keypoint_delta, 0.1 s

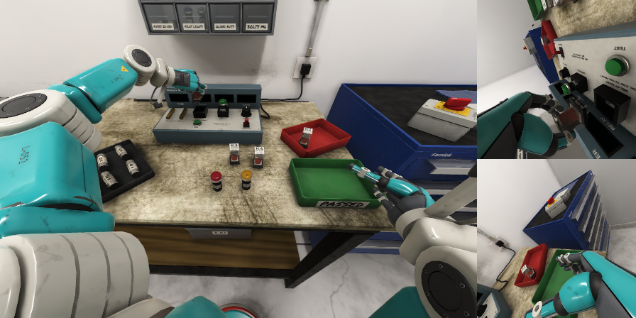R 198 180 162, -32 14 94, 89 39 24, 63, tips 10 -8 81, 14 69 82, 3 70 83, -8 70 80, -19 69 68. L -127 183 484, 7 58 81, -100 0 8, 23, tips 10 -15 82, 15 -48 82, 4 -47 82, -6 -27 38, -14 -27 34. Camera 1226, 0 69 72, 100 0 0

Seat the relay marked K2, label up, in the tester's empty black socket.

R500500500500500500500500500 L501517518506498499476498504t501486497i500507498m499507497r500500500l500500500
